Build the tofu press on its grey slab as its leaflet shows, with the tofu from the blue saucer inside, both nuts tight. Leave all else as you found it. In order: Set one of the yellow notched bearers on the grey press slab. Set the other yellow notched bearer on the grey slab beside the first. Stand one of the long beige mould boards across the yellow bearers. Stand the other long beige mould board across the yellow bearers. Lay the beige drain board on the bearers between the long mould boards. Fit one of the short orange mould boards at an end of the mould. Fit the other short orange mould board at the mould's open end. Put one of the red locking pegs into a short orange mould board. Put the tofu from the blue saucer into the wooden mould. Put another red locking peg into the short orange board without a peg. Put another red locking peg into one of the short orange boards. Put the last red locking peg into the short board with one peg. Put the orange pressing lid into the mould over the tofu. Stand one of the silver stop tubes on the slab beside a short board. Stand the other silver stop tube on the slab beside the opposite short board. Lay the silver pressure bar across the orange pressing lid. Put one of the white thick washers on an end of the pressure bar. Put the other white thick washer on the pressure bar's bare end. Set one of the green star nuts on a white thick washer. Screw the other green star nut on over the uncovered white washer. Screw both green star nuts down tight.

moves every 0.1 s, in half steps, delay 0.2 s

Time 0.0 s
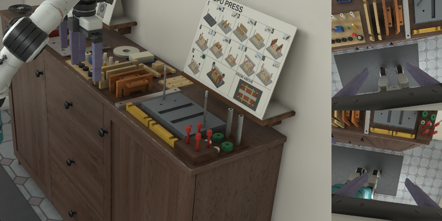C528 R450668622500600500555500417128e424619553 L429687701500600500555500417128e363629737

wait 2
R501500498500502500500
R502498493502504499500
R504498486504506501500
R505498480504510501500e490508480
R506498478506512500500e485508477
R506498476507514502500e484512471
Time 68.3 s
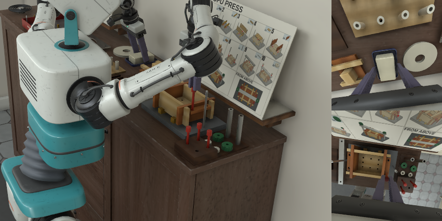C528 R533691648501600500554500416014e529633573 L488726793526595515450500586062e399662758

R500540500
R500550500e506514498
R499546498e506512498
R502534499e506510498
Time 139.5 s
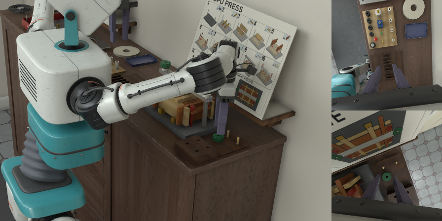C528 R554720634500600500505500400045e532641563 L467687739500600499584500555040e398646754

R502534499
R500522500
hold
hold
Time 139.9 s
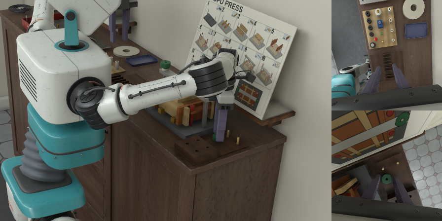C528 R554727634500600500505500400045e533644563 L467687739500600499584500555040e398646754

R500498500500500500460
R500500500500500500460
R500500500500500500460
hold
R500500500500500500468
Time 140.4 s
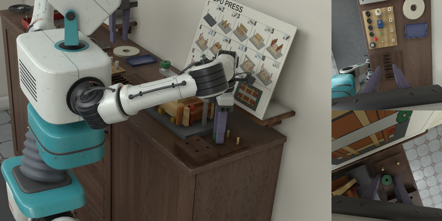C528 R554728634500600500505500400045e533644563 L467687739500600499584500555040e398646754

hold
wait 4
R500474500 L503500497500486500500
R500444500 L508498492500466500504
R500406500e482462497 L521496480500440500500
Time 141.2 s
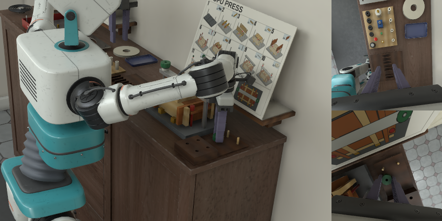C528 R554728634500600500505500400032e533644563 L467687739500600499584500555040e398646754

R500378500e475450501 L532496466500420500500
R500364500e475450507 L542496457500410500500
R496368501498494501500e477456513 L547496452500404500500
R482402517500456500500e486470523 L548496449500404500500
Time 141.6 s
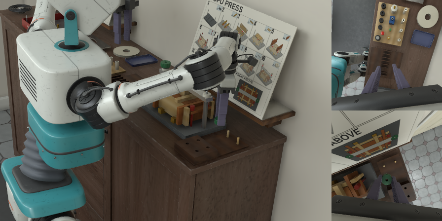C528 R554709634500600500505500400032e530637563 L471687735500600499554501584040e402642753

R467444536500414500500e497488532 L550496449500404500500e545452469
R457480547500396500500e504500536 L552496448500404500500
R457500547500398500500e508506535 L551496446500404500500
R468508536500418500500e509510526 L551496446499404498500
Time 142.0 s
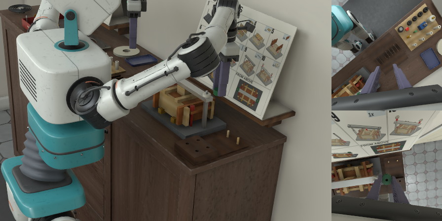C528 R550687637500600500537500407032e526630567 L482686724499600500485500599044e412632748

R481506522500444500500e507508517 L551494446501404498500
R490504509501470502500 L551494446502404499500
L552496448500404500500
L550496449499404498500
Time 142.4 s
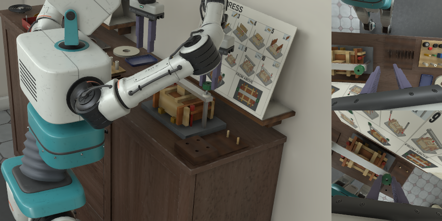C528 R543688645500600500584500445032e528632573 L493685712500600500423500564044e423623738

L547496452499406498500
L541496455500408500500e540482451
L537496461500412500500e536488459
L526498474500430500500
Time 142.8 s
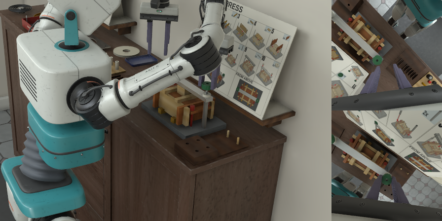C528 R542688645499600500586500449032e528632573 L504684701500600500400500497044e434616726

L513498488499454498500
L505498496499478498500
hold
L500502500
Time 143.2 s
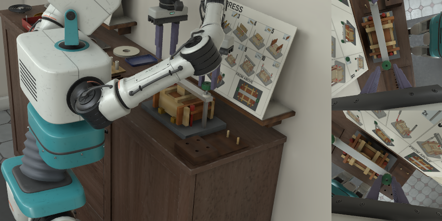C528 R542688645499600500586500449032e528632573 L510683695500600500415500448044e439613719

hold
R500502500 L498502501
R501506502 L500514500
R501510502501500498500 L500530500
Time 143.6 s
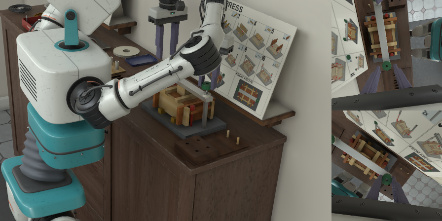C528 R542688645499600500586500449032e528632573 L510683695500600500416500445044e439613719

R500512500 L500538500
R500510500 L500534500500500500460
R500510500 L500520500500500500460
R500510500 L500508500500500500460
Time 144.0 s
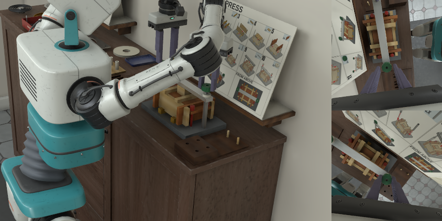C528 R543690646501600500586500449032e528633572 L510689695500600500416500446044e440614720

R500508500
L500500500500500500490
L500500500500500500490
L500500500500500500490
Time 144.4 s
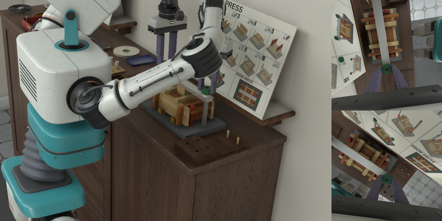C528 R542691645500600500586500449032e529633572 L510692695500600500416500446034e440615721

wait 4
R500502500500534500500 L500500500500534500500
R500502500500572500500e491486498 L500500500500572500500
R500500500502596499500 L500500500500596500500
R500500500502610499500e484476500 L500500500500608500500
R500500500500616500500 L500500500500614500500
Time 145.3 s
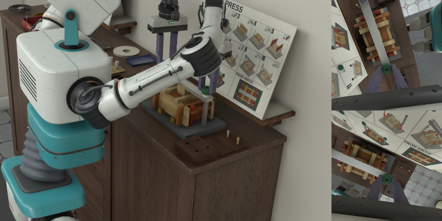C528 R542691645500600500570500429032e528632572 L510692695500600500405500469034e441617723

R500500500500616500500e482476503 L499500498500618500500
R500500500502616499500 L499500498498618501500
R500502500500618500500e481474505 L499500498498616501500e507524519
R500502500502618499500 L499500498500616500500
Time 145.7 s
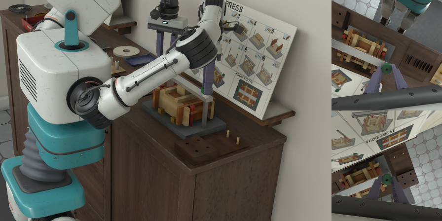C528 R542691645500600500493500400032e525627573 L510692695500600500414500551034e443623728

R500502500501616498500e477472506 L498500501500618500500
R500500500499616498500 L498500501498618501500
R500502500500616500500e491490505 L498500501498616501500
R500502500499616498500e502502499 L498500501500616500500
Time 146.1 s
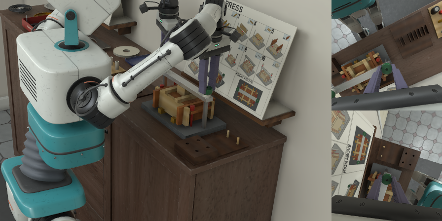C528 R542692646500600500418500442032e520621574 L510692695500600500485500599034e445629732

R500500500499618498500e504504499 L498500501500616500500
R500502500500618500500 L498500501501618502500
R500502500500616500500e499498502 L498500501501618502500e510520506
R500502500500616500500e504504499 L498500501500616500500
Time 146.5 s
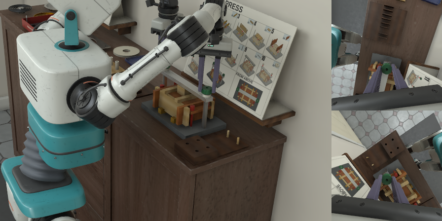C528 R542692646500600500404500527032e519620574 L510692695501600500566500575034e447635735

R500502500500618500500e502502499 L500500500500616500500
R500502500500618500500e502502501 L500500500501618502500
R500502500500616500500e504504499 L500500500500618500500
R500502500500616500500e499498502 L500500500500616500500
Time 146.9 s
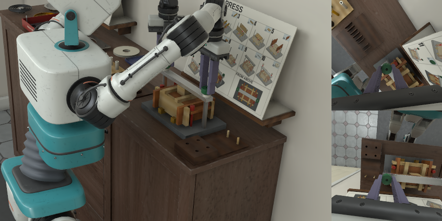C528 R542692646500600500459500591032e519620574 L510692695500600500600500496034e449639737

R500502500500618500500e499498502 L500500500501616502500e504506501
R500502500500618500500e502502501 L500500500500618500500e500498500
R500502500500614500500e501500502 L500500500500614500500
R500502500500598500500 L500500500500598500500
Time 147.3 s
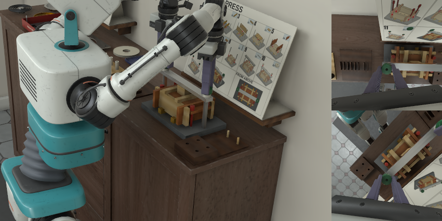C528 R542692646500600500545500589032e519620574 L510692695500600500560500420034e451643738

R500502500500576500513 L500500500500576500511
R500502500500550500500 L500500500500550500500
R500502500501528502500 L500500500500528500500
R500502500500512500500
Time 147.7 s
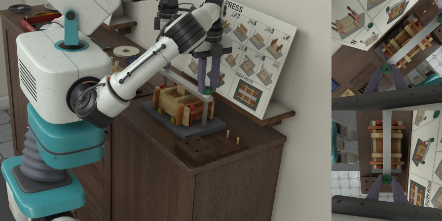C528 R542692646500600500593500537032e517618575 L510692695500600500492500400034e452645738

L500502500500502500500
L500500500
hold
hold
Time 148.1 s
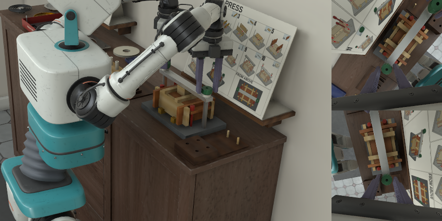C528 R542692645500600500597500524045e516618575 L510692695500600500479500402045e452646738

hold
R500498500500466500500 L500500500500466500500
R500498500498428501500 L500500500500430500500e493484498
R500500500498404501500 L500500500500404500500
R500502500500390500500 L500500500500390500500
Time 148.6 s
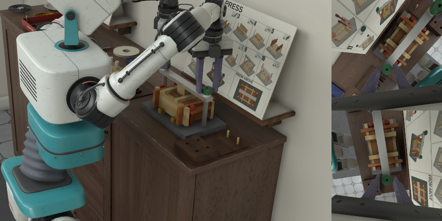C528 R542692646500600500594500534045e517618575 L510692695500600500489500401045e452645738

R500500500500384500500 L500502500500384500500e490478494
R502500499500384500500 L500500500500384500500
R500500500500384500500e517522495 L500498500500384500500
R500500500500384500500 L500500500500382500500
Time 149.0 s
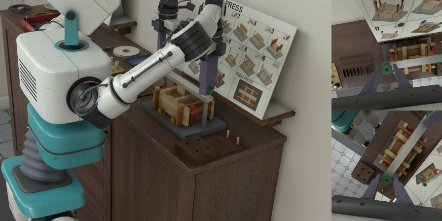C528 R542692645500600500542500591045e522624573 L510692695500600500563500422045e450641737

R500500500500382500500 L500500500500382500500
R500502500500382500500 L500500500500384500500e490476493
R500502500500384500500 L500500500500384500500
R500500500500384500500e511518501 L500500500500384500500
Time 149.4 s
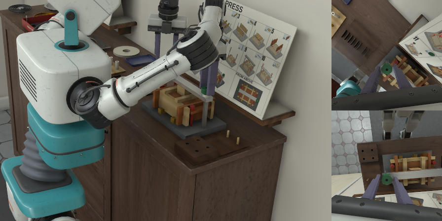C528 R542692646500600500456500590045e526629572 L510692695500600500600500499045e449637736

R500500500500384500500 L500500500499382498500e487474489
R500500500500384500500 L500500500499382498500
R500500500498384501500 L500500500500384500500
R500500500498382501500 L500500500500384500500e489472482
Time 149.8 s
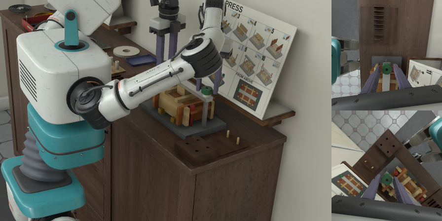C528 R543692646500600500403500524045e529634572 L510692695500600500564500577045e446631733

R500500500500382500500 L500500500500384500500
R500500500500384500500e509516502 L498498501500384500500
R500500500500384500500 L500498500500382500500
R500500500498382501500 L500500500500382500500e489470474
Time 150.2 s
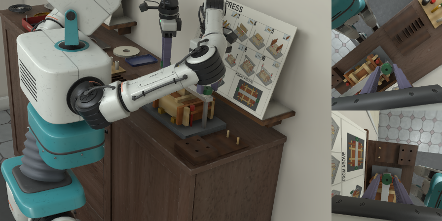C528 R543692645500600500420500440045e532639572 L510692695500600500482500598045e444625730

R500502500498382501500 L500502500500384500500
R500500500500384500500e505512505 L500500500500384500500
R498500501500384500500e502502499 L500500500500384500500
R498500501500386500500e498496501 L500498500500386500500e495484481
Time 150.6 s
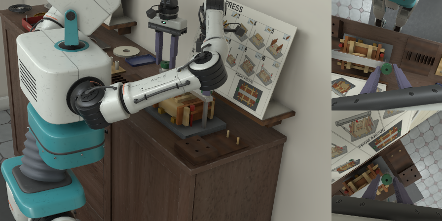C528 R543692645500600500496500400045e534643573 L510692695500600500412500548045e441619725

R500500500500402500500 L500500500500402500500
R501500502500424500460 L500500500500424500460
R500500500500452500460 L500500500501452502460
R500500500500474500460 L499500498501474502460
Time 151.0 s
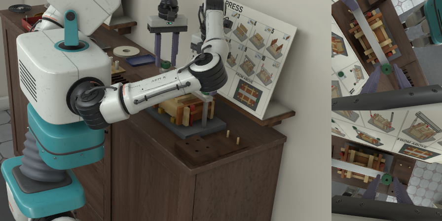C528 R542692645500600500570500429045e534644573 L510692695500600499405500468045e440615720

R502500499498488501500 L500500500500488500500
R500500500498496501465 L500500500500498500461
L500500500500500500500
hold
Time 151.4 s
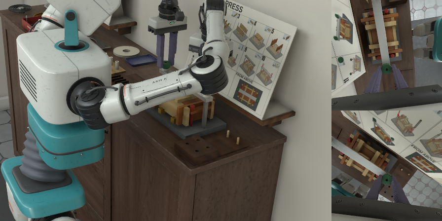C528 R542692646500600500586500449032e535645574 L510692695500600500416500445034e440613718

hold
hold
R500500500500534500500e496490493 L500500500500536500500
R500500500500572500500 L500500500500572500500
R500500500499596498500 L500500500500596500500
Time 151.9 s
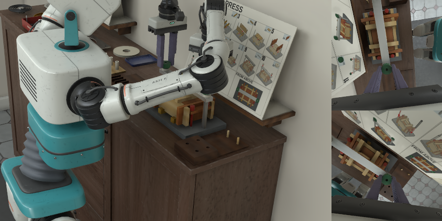C528 R542692646500600500586500449032e535645574 L510692695500600500416500445033e440613718

R500500500499610498500 L500500500500608500500
R500500500500616500500e491480496 L500500500499614498500
R500500500500616500500 L500500500500616500500
R500500500500616500500 L500500500498618501500
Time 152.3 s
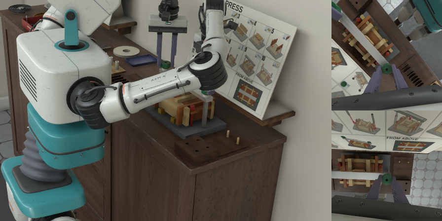C528 R542692646500600500536500407032e533642573 L510692695500600500400500509033e441618724

R500500500500618500500e489480499 L500500500498618501500e508526523
R500500500500618500500 L500500500500616500500
R500500500500616500500 L500500500500616500500
R500500500500616500500e487476499 L500500500498618501500
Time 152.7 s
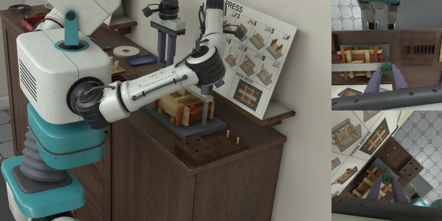C528 R542692645500600500451500413032e531638572 L510692695500600500444500583033e444625729

R500500500500618500500 L500500500498618501500
R500502500500618500500 L500500500500616500500
R500500500500618500500e484476502 L500500500500616500500e509522510
R500502500500616500500 L500500500498616501500
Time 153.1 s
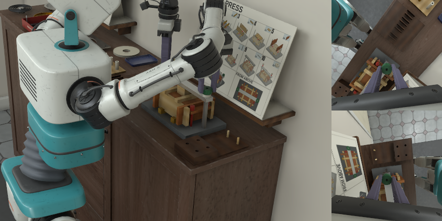C528 R542692645500600500401500483032e529633572 L510692695500600500529500596033e446631733

R500502500500616500500 L500500500500618500500
R500502500500618500500 L500500500500618500500e510520506
R500502500500618500500e479472506 L500500500501616502500
R500502500500616500500 L500500500500616500500
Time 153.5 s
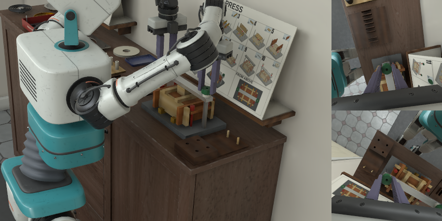C528 R542692645500600500424500565032e526628572 L510692695500600500592500539033e448636736

R500502500500616500500 L500500500500618500500
R500502500500616500500 L500500500501618502500
R500502500500618500500 L500500500500618500500e509518504
R500502500500618500500e490488507 L500500500500616500500e502504501
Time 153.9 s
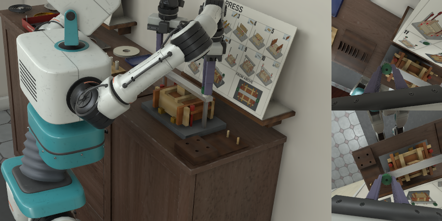C528 R542692646500600500502500600032e521623573 L510692695500600500589500454033e450641737

R500502500498614501500e501502502 L500500500500614500500e499496498
R500502500498596501500 L500500500500598500500
R500502500500576500513 L500500500500576500511
R500502500500550500500 L500500500500550500500
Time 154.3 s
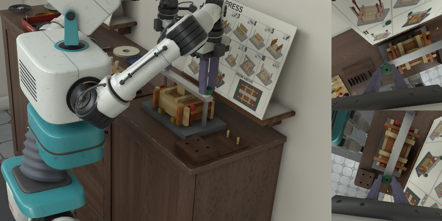C528 R542692646500600500578500562032e519620574 L510692695500600500521500402033e451643738

R500500500498528501500 L500500500500528500500
hold
R502500499500502500500
hold
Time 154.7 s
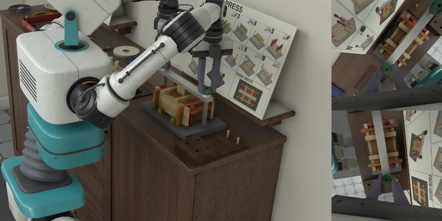C528 R542692646500600500597500525040e517618575 L510692695500600500480500402033e452645738

R500500500
hold
hold
hold
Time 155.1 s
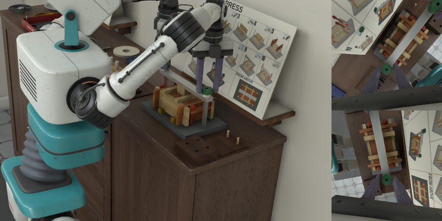C528 R543692645500600500597500524045e517618575 L510692695500600500479500402044e452645738

R500500500500466500500 L500500500500466500500e496490499
R500500500500428500500 L500500500500430500500
R500500500500404500500 L500500500500406500500
R500500500500392500500 L500500500500390500500e490478494
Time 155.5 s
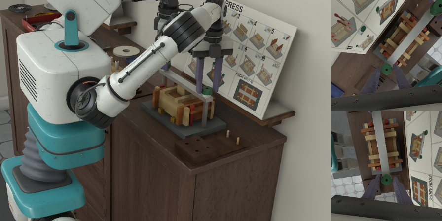C528 R543692646500600500594500534045e517619575 L510692695500600500489500401044e451644738

R500500500500384500500 L500500500500384500500
R500500500500382500500 L499500498500384500500
R500500500500384500500 L500500500500384500500e492478494
R502502499500384500500 L500500500500382500500
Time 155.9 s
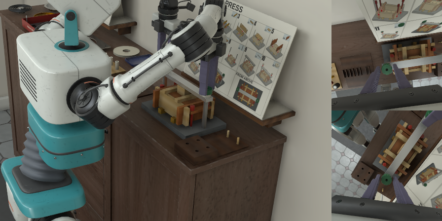C528 R542692646500600500542500591045e522624573 L510692695500600500563500422044e450640737

R500500500500384500500e515520496 L500500500500382500500e489476491
R500500500500384500500 L500500500500384500500
R500500500500382500500 L500498500499384498500
R500502500501382502500 L500500500499382498500e487474489
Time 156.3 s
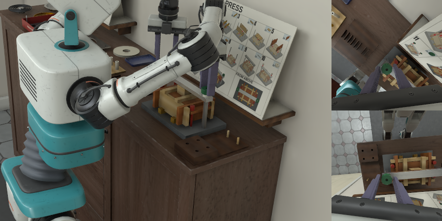C528 R543692646500600500457500590045e527630573 L510692695500600500600500499044e448635735

R500500500501384502500e510518499 L500500500500382500500
R500500500500384500500 L500500500500384500500
R500500500500384500500 L500500500500384500500
R500500500500384500500 L500500500500384500500e487472483
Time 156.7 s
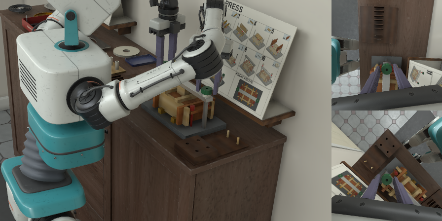C528 R543692645500600500403500524045e530635572 L510692695500600500564500577044e446629733

R500500500500382500500 L500498500500384500500
R500500500500382500500e509516502 L499498498499384498500
R500500500500384500500 L500500500500382500500
R500500500500384500500 L500500500500382500500e490470472
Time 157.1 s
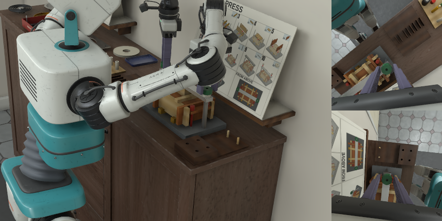C528 R543692645500600500420500440045e532640573 L510692695499600500482500598044e443624729

R500502500500382500500 L500500500500384500500
R500500500500384500500e505514505 L500500500500384500500
R498500501498384501500e501502504 L500500500500384500500e495484481
R501500502500386500500e499494502 L500500500500386500500e501496496
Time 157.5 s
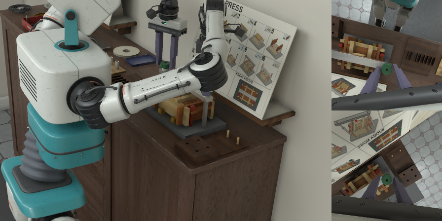C528 R543692645500600500496500400045e534644573 L510692695500600500412500548044e441618723

R501500502500402500500 L500500500500402500500
R500500500500424500460 L500500500500424500460
R499500498500450500460 L500500500501452502460
R499500498499474498460 L500500500501474502460
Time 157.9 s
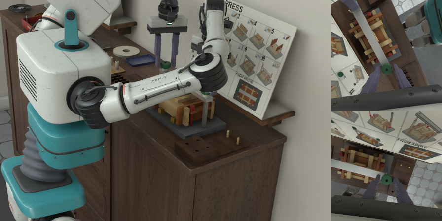C528 R543692646500600500570500429045e534644573 L510692695500600500405500468044e440615721

R500500500499490498500 L500500500500488500500
R500500500500496500490 L500500500499498498460
R500500500500500500490 L500500500500500500490
R500500500500500500490 L500500500500500500490
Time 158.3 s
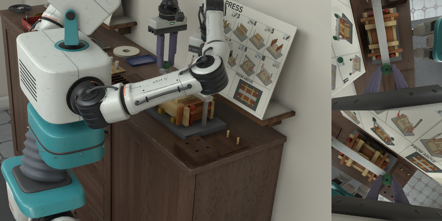C528 R542692645500600500586500449032e535645574 L510692695500600500416500445034e440613718

L500500500500500500490
hold
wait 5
R500500500500534500500 L500500500500534500500
R500502500500572500500e495488497 L500500500500572500500
